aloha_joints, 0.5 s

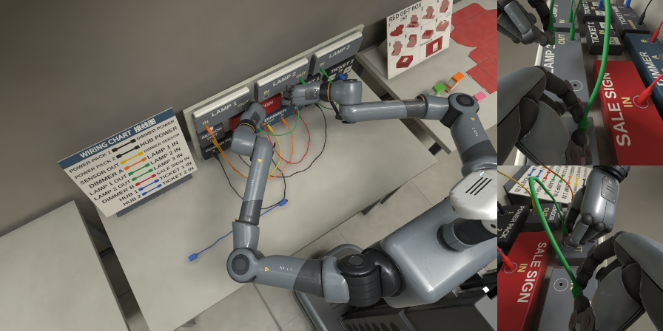R joints 66 51 -64 104 39 -32 -7, 690 15 299, 77 6 -64, 11 97 22, 0, tips 16 34 108, 25 56 109, 6 45 63, -14 43 56. L joints 42 56 -35 102 66 -35 -48, 723 158 258, 77 -1 -64, -16 97 -21, 0, tips 17 -35 108, 25 -57 109, 6 -45 63, -14 -43 56. Torso joints 641. Base. Camera 122 504 1279, 37 -22 -90, -50 -86 0
[0.741, 0.970, -0.618, 1.776, 1.146, -0.611, -0.846, 0.00, 0.017, -0.035, 0.108, 0.025, -0.057, 0.109, 0.006, -0.045, 0.063, -0.014, -0.043, 0.056, 1.158, 0.885, -1.113, 1.821, 0.677, -0.553, -0.117, 0.00, 0.016, 0.034, 0.108, 0.025, 0.056, 0.109, 0.006, 0.045, 0.063, -0.014, 0.043, 0.056, 0.641, 0.000, 0.000, 0.000]

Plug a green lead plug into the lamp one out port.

[0.764, 0.957, -0.625, 1.739, 1.171, -0.611, -0.875, 0.00, 0.020, -0.046, 0.103, 0.024, -0.045, 0.102, 0.006, -0.045, 0.064, -0.013, -0.042, 0.057, 1.158, 0.885, -1.113, 1.821, 0.677, -0.553, -0.116, 0.00, 0.019, 0.041, 0.105, 0.024, 0.048, 0.104, 0.006, 0.045, 0.063, -0.013, 0.043, 0.056, 0.641, 0.000, 0.000, 0.000]
